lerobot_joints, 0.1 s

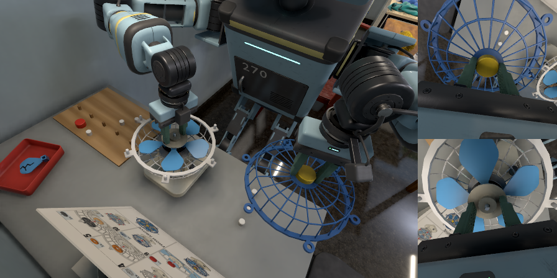R joints 127 31 -93 108 -84 89 1, 471 -109 180, 1 0 -100, -97 25 -1, 44. L joints 142 50 -96 114 109 -95 78, 448 222 271, 0 -1 -100, 24 -97 1, 38. Torso joints 381. Base. Camera 789 164 644, -59 -31 -75, -55 83 10
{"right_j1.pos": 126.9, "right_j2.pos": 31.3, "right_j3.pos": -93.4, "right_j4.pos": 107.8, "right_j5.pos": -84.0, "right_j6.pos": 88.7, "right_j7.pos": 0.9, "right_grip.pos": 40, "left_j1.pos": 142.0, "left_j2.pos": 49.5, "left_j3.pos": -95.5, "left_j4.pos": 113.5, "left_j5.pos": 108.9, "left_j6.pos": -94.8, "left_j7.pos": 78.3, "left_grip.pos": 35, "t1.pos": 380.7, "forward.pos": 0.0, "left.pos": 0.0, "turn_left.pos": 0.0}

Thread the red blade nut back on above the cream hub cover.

{"right_j1.pos": 127.3, "right_j2.pos": 31.3, "right_j3.pos": -93.0, "right_j4.pos": 107.7, "right_j5.pos": -83.5, "right_j6.pos": 89.1, "right_j7.pos": 0.4, "right_grip.pos": 40, "left_j1.pos": 142.1, "left_j2.pos": 49.6, "left_j3.pos": -95.5, "left_j4.pos": 113.6, "left_j5.pos": 109.0, "left_j6.pos": -94.9, "left_j7.pos": 78.3, "left_grip.pos": 0, "t1.pos": 380.7, "forward.pos": 0.0, "left.pos": 0.0, "turn_left.pos": 0.0}
